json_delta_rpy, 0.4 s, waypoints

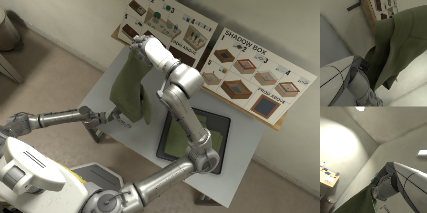R 580 -43 1503, 19 68 -70, 19 68 71, 0, tips 18 47 133, 23 60 136, 6 58 135, -11 51 131. L 508 -70 966, 4 -98 17, -100 -4 1, 81, tips 11 -3 134, 24 -99 135, 6 -100 135, -11 -100 131. Base. Camera 158 -307 2322, 33 10 -94, 50 -86 8

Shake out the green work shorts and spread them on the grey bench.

{"right": {"position": {"x": -0.2, "y": -0.2, "z": 0.6}, "rotation": {"roll": -0.1, "pitch": 0.1, "yaw": 0.0}, "thumb": {"thumb_x": 3.0, "thumb_y": 27.1, "thumb_z": -13.2}, "index": {"index_x": -2.0, "index_y": -21.5, "index_z": -9.4}, "middle": {"middle_x": -0.5, "middle_y": -8.4, "middle_z": -4.3}, "ring": {"ring_x": 0.0, "ring_y": -0.1, "ring_z": 0.0}}, "left": {"position": {"x": -0.1, "y": -0.1, "z": 0.1}, "grip": 0.77, "thumb": {"thumb_x": -0.1, "thumb_y": -0.3, "thumb_z": 0.0}, "index": {"index_x": 0.0, "index_y": 0.2, "index_z": 0.0}, "middle": {"middle_x": 0.0, "middle_y": -0.2, "middle_z": 0.0}, "ring": {"ring_x": 0.0, "ring_y": 0.5, "ring_z": 0.0}}}
